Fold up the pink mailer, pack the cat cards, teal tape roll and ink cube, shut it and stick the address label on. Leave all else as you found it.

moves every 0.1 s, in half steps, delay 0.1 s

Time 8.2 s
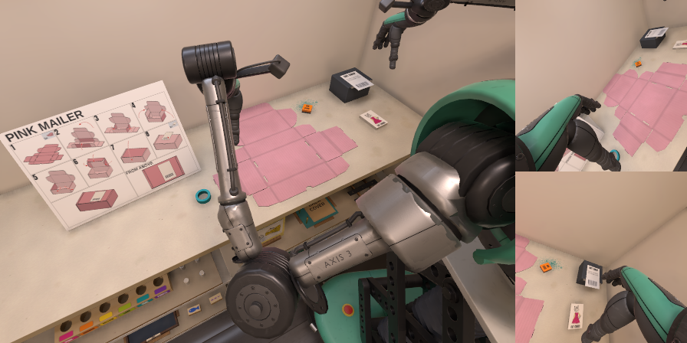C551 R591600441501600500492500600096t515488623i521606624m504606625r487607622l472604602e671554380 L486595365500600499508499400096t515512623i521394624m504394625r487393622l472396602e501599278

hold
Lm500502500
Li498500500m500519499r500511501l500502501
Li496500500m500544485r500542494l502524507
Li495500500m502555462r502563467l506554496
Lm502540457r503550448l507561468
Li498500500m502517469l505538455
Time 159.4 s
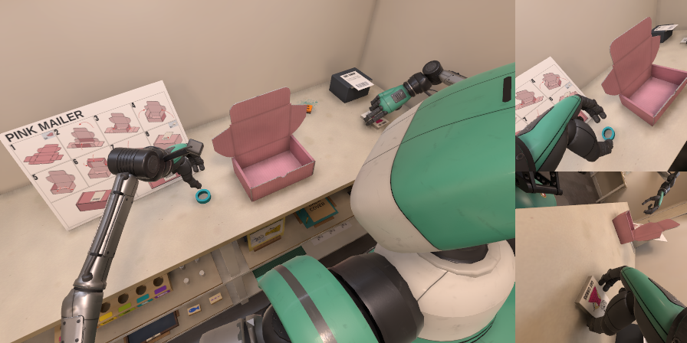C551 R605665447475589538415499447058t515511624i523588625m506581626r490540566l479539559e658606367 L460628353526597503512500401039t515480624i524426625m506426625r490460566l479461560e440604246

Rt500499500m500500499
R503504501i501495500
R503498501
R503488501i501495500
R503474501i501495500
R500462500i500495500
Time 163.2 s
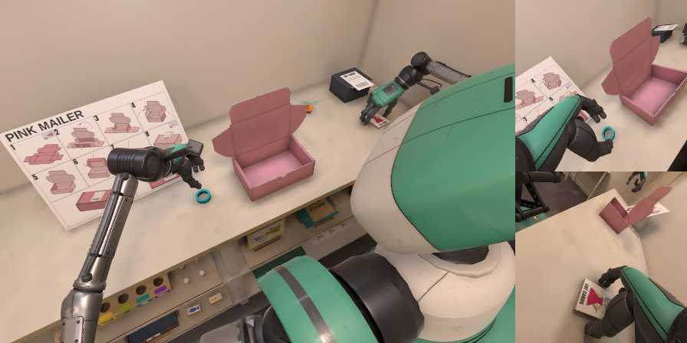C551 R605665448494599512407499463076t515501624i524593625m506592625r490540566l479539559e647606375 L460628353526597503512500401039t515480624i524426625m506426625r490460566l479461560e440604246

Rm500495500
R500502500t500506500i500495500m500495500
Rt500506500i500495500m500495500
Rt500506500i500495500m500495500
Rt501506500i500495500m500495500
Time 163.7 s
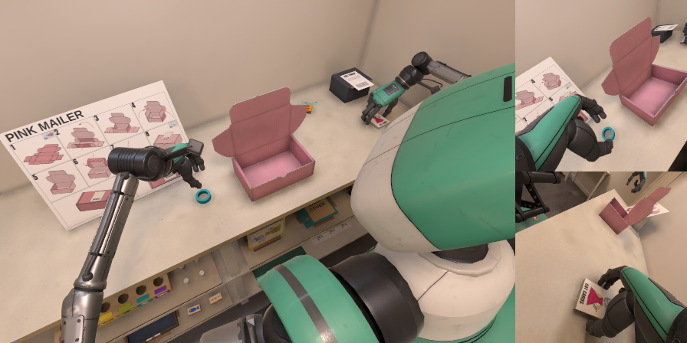C551 R605665448493599512407498463064t514506624i524586625m506584625r490540566l479539559e647606375 L460628353526597503512500401039t515480624i524426625m506426625r490460566l479461560e440604246

Rt501506500i500495500m500495500
Rt501506500i500495500m500495500
R500500500t501502500i500495500m501500500
R500494500i500495500m500501500
R500486500i500495500
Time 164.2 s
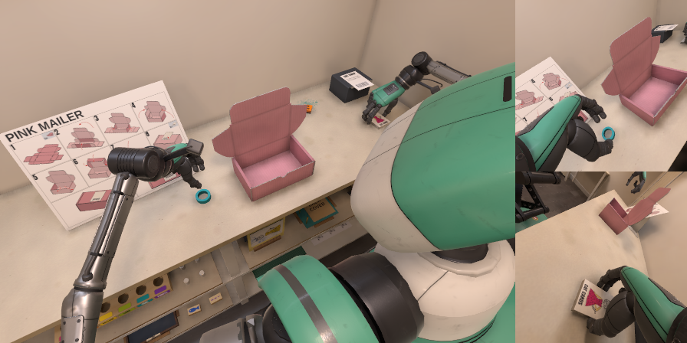C551 R605665448493599512407498463057t515508624i524579625m507581625r490540566l479539559e646606375 L460628353526597503512500401039t515480624i524426625m506426625r490460566l479461560e440604246

R500472500i500495500
R499460498t500508500i499498499m500497499r500500499
R499454498t501515500i499495499m500494499r500500497l501501498
R500456500t501521499i499493499m500492499
R500472500t501519498i499491499r500500497l501500497
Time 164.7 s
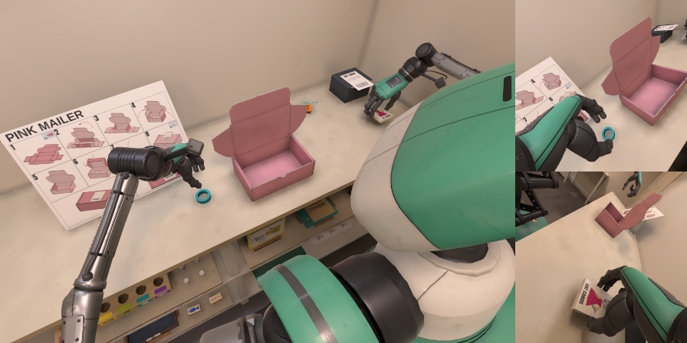C551 R605656448493599512407498463054t515511624i524578625m506581625r490540564l479540558e648603374 L460628353526597503512500401039t515480624i524426625m506426625r490460566l479461560e440604246

R500488500i499489499m500490498r500500497l500500498
Rr500500497l500500498
Rt500518498r500500497l500500498
R493498495
R467492474i499490499r500501497l500501498e521490487
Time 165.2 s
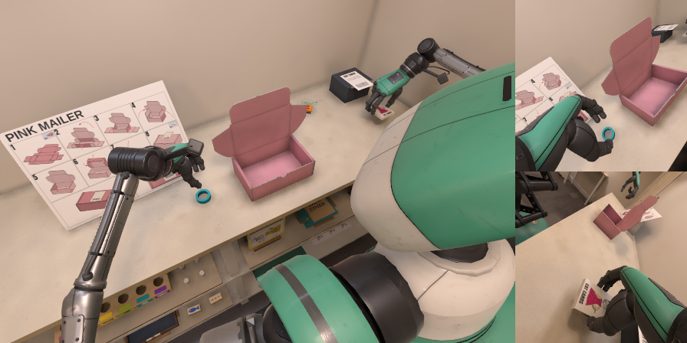C551 R605654448493599512407497463053t515510624i524578626m506580625r490540560l479540554e648602374 L460628353526597503512500401039t515480624i524426625m506426625r490460566l479461560e440604246

R437484451500498500500e529486483
R418480436r500501498l500501498
R416478435500498500500
R416480435500498500500r500501498l500501498
R417480437500496500500
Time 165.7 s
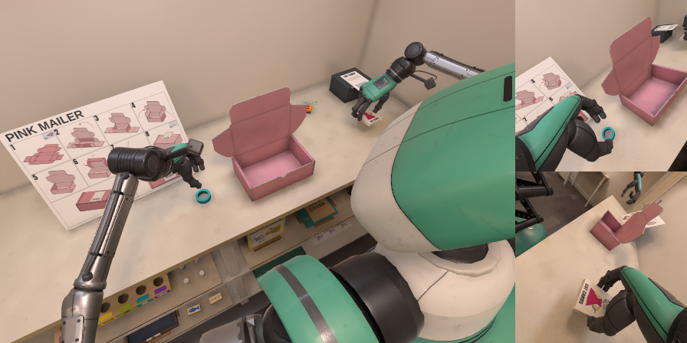C551 R585650433493599512408498462053t515510624i524578626m506580625r490541557l478541552e654600370 L460628353526597503512500401039t515480624i524426625m506426625r490460566l479461560e440604246

R417482437e500490500
R416480435500498500500r499501499
R416480435500498500500
R417480437
R417482437500498500500
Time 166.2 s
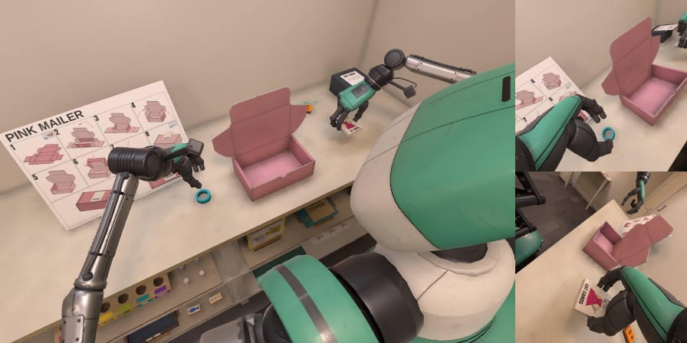C551 R563645417493599512409499460053t515510624i524578626m506580625r490543555l478542551e652598372 L460628353526597503512500401039t515480624i524426625m506426625r490460566l479461560e440604246

R417480437500496500500e472484516
R416480435
R417480437500498500500
R417484437500498500500
R416482439500498500500e449482523
